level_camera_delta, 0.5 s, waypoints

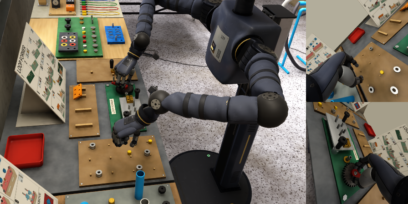R -66 852 1243, -8 99 5, -60 -1 -80, 21, tips 15 27 124, 23 64 125, 6 63 125, -10 43 56, -22 42 51. L -36 779 785, 1 100 0, 100 -1 2, 19, tips 15 -23 124, 15 -71 126, 6 -44 74, -10 -41 66, -22 -39 60. Base. Camera 890, 5 60 80, 100 -8 0

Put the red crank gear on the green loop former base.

R499502501500500500487t500503499i500498499m500498499r500499500l500500500 L500500500500500500499t500500500i500500500m500500500r500500500l500500500 B500500500
